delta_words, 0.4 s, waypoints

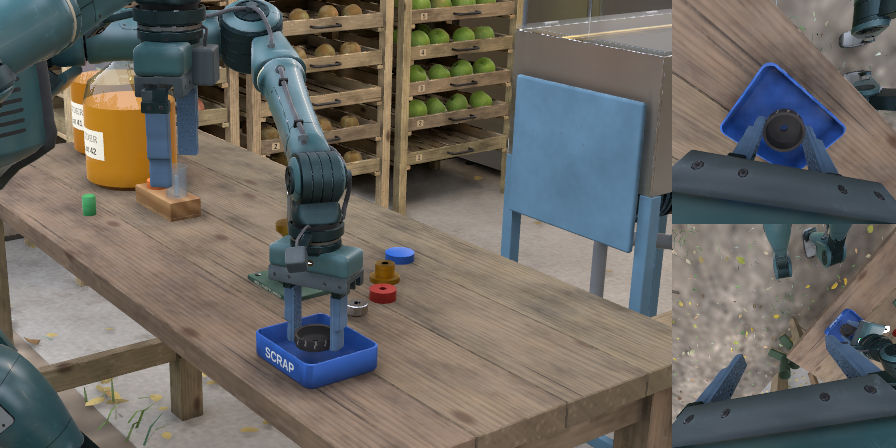R -158 295 1088, 1 100 0, 9 0 100, 110. L -19 584 1305, 0 100 0, -88 0 47, 50. Base. Camera 622, 0 32 95, 100 -1 0

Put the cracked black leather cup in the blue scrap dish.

R right 0 L right 1 down 24 tipaway 0 close 4 B500500500
